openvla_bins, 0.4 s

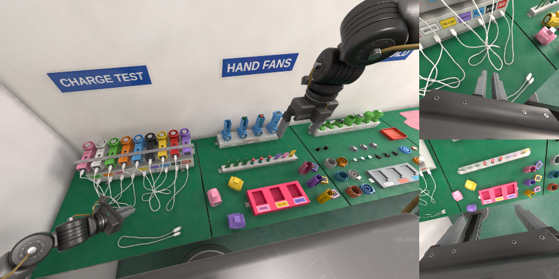R 286 -28 498, 0 65 76, 98 -14 12, 110. L -346 306 661, 37 8 92, 83 43 -37, 12. Base. Camera 838, 0 -65 -76

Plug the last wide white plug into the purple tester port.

128 128 128 128 128 128 255 198 171 129 131 172 173 29 128 128 128
